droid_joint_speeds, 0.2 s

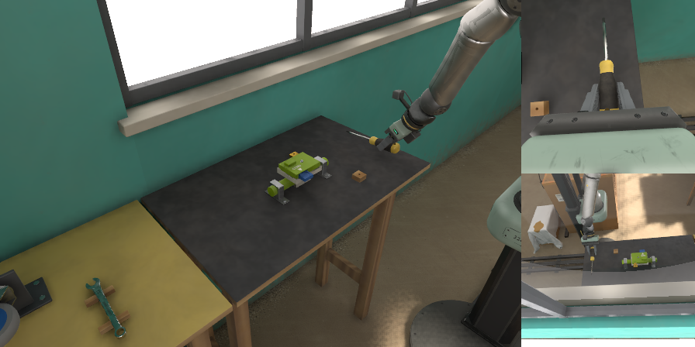R joints 46 30 -46 138 -51 -21 63, 51 -454 904, -1 -54 -84, -100 1 0, 33. Torso joints 529. Camera 975 65 1513, -51 -64 -58, -77 64 -3

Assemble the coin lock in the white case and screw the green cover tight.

[0.13, -0.22, 0.22, -0.08, -0.37, 0.36, 0.40, 0.79, -0.004]
